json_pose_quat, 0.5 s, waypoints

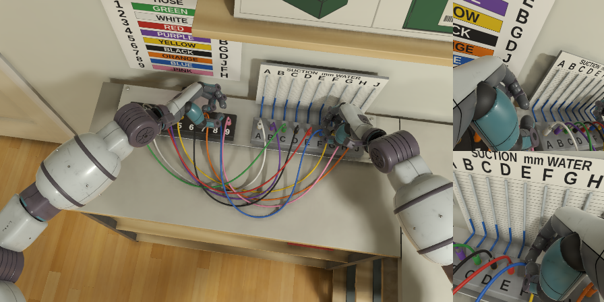R 952 -204 79, -1 47 -88, 100 2 0, 0, tips 22 50 134, 28 66 136, 9 56 78. L 934 80 140, 1 -82 -57, -100 -2 1, 3, tips 24 -41 133, 27 -75 135, 9 -54 93. Base. Camera 478 -9 1094, 34 6 -94, 16 -99 -1
{"right": {"position": [0.952, -0.204, 0.079], "rotation": [0.174, -0.680, -0.692, -0.170], "gripper": 0.000, "thumb": [0.022, 0.050, 0.134], "index": [0.028, 0.066, 0.136], "middle": [0.009, 0.056, 0.078]}, "left": {"position": [0.934, 0.080, 0.140], "rotation": [0.328, 0.633, -0.618, 0.331], "gripper": 0.003, "thumb": [0.024, -0.041, 0.133], "index": [0.027, -0.075, 0.135], "middle": [0.009, -0.054, 0.093]}, "base": [0.000, 0.000, 0.000]}

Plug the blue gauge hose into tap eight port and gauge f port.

{"right": {"position": [0.953, -0.204, 0.060], "rotation": [0.174, -0.681, -0.692, -0.168], "thumb": [0.028, 0.073, 0.119], "index": [0.032, 0.045, 0.121]}, "left": {"position": [0.935, 0.080, 0.139]}}
